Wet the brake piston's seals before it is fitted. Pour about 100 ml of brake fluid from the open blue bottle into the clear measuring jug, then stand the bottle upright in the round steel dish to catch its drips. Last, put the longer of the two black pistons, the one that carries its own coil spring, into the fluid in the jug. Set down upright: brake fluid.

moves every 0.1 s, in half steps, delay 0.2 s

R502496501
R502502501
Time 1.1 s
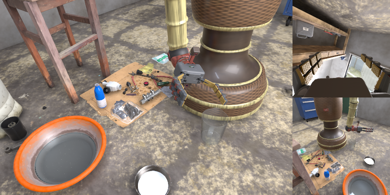C540 R535602362518507402594529519132e520493427

R499516502e502524501
R499534502e501542502
R499546502e501554502
R502544501e502552501
R502538501e501546498
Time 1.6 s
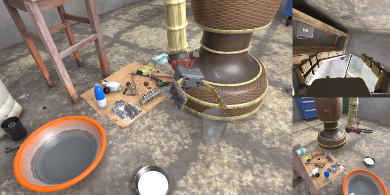C540 R535607362518507402594529519132e521497427

R502524501e499532496
hold
hold
hold
hold
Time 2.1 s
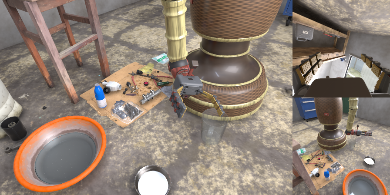C540 R535614362518507402594529519132e520506426

hold
R494498507502498501500
R487500515504496501500
R478502527506494502500
R471506537510490503500
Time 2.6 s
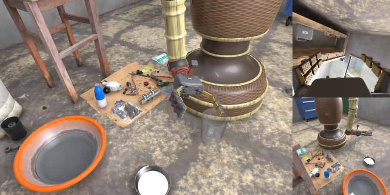C540 R535615362518508402594529520132e520506427

R458506552513486506500
R446510564516482509500
R439512576520478512500
R431514580523474515500
R430516586526470520500
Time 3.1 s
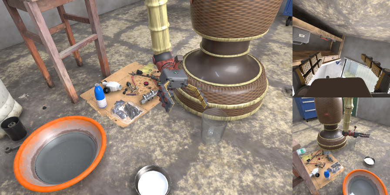C540 R525617374528519406589531533132e507501438

R428518585526468526500
R428518585527466531500
R428520585528464533500
R428520585529464535500
R430520584531464538500
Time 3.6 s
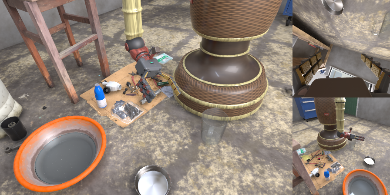C540 R507622396544544422570537561132e492490455

R431520582530464540500
R431522580530462540500
R433524581530462540500
R432524578530462542500
R431524580528464541500
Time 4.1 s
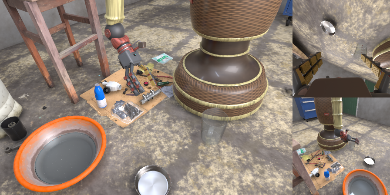C540 R489628417545575451535536586132e487478462

R431526580525464543500
R431528582525462543500
R429530582523464542500
R426532583521466541500
R428534583518470540500
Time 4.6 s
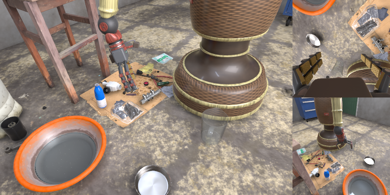C540 R471636437525595480495522597132e486472463

R429536582515476542500
R432534576511484543500
R447530562504492537500
R462522545501498527500
R471516537500500523500
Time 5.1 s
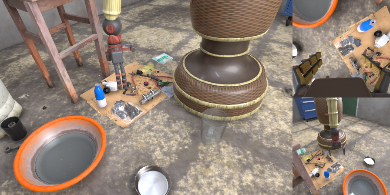C540 R453645457495600494471504595132e484475469

R474514534500502521500
R474516534500502521500
R471518535498506522500
R471520535495508524500
R471518537495508526500
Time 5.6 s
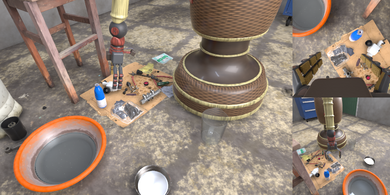C540 R445650466476597494471499596132e495484478

R471516535495508524500
R477512529496508520500
R483510522496506515500e554554522
R487508515496504513500
R489506516496504513500
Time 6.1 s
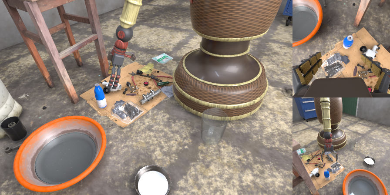C540 R437655474459591493478498598132e516501489

R487504515496504513500
R487506515497504512500
R487508515497504512500
R485506516497504512500
R479512523495506517500
